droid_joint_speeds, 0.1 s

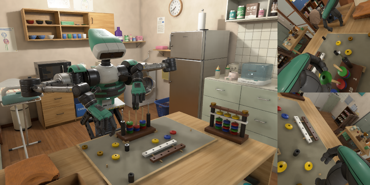R joints 110 71 -95 106 91 -56 5, 548 -259 147, 0 0 -100, 86 50 1, 46, tips 15 16 124, 23 77 125, 7 77 126, -10 41 66, -21 39 59. L joints 114 38 -90 122 74 -69 57, 438 -17 184, 0 -1 -100, -84 54 0, 31, tips 15 -22 124, 24 -67 125, 6 -69 125, -10 -43 56, -22 -41 51. Torso joints 208. Base. Camera 1298 -607 557, -78 56 -27, 59 81 -2

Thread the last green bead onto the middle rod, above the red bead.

[0.00, 0.00, 0.00, -0.01, 0.00, 0.00, -0.01, 0.52, 0.000, 0.000, 0.000, 0.000, 0.000, 0.000, 0.000, 0.000, 0.000, 0.000, 0.000, 0.000, 0.000, 0.000, 0.000, -0.09, 0.00, -0.07, 0.03, -0.15, 0.05, 0.05, 0.83, 0.000, 0.000, 0.000, 0.000, 0.000, 0.000, 0.000, 0.000, 0.000, 0.000, 0.000, 0.000, 0.000, 0.000, 0.000, 0.000, 0.000, 0.000, 0.00]
